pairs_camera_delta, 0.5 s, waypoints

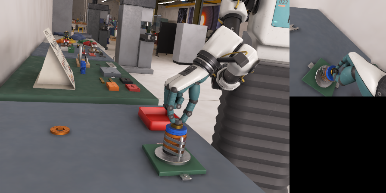R 85 55 690, -12 96 26, -93 -2 -37, 5, tips 15 33 124, 15 62 125, 7 43 72, -10 40 64, -21 39 58. Base. Camera 333, 11 -96 -25

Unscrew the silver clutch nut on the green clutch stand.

position x=+0 y=+0 z=+0 rotation rx=+7.4 ry=-61.6 rz=-16.0 grip=-5 thumb thumb_x=+3 thumb_y=+21 thumb_z=-8 index index_x=+5 index_y=-24 index_z=-10 middle middle_x=+0 middle_y=+0 middle_z=-6 ring ring_x=+0 ring_y=+0 ring_z=-6 little little_x=+1 little_y=+1 little_z=-4 | base forward=+0 left=+0 turn_left=+0.0
